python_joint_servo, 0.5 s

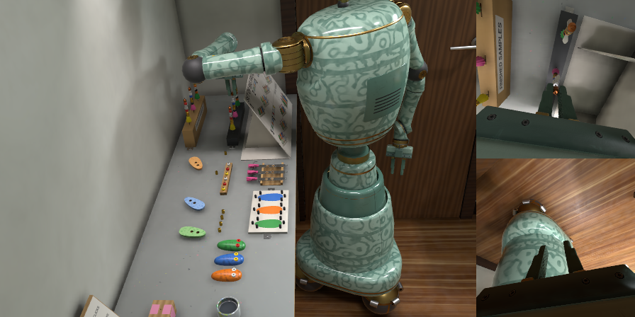R joints 6 36 -79 44 -81 27 -156, 52 -325 470, -23 30 -93, -80 -60 1, 30. L joints 90 61 -91 118 116 -103 51, 417 278 965, -1 0 -100, -61 -79 0, 11. Torso joints 341. Base. Camera -1175 1123 1866, 73 -38 -56, -53 -84 -11
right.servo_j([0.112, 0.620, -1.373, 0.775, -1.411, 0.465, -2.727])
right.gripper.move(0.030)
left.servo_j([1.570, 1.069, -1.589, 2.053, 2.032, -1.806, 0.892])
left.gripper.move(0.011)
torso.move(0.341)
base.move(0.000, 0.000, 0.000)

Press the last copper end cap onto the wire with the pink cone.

left.servo_j([1.551, 1.065, -1.590, 2.047, 2.007, -1.789, 0.882])
left.gripper.move(0.000)
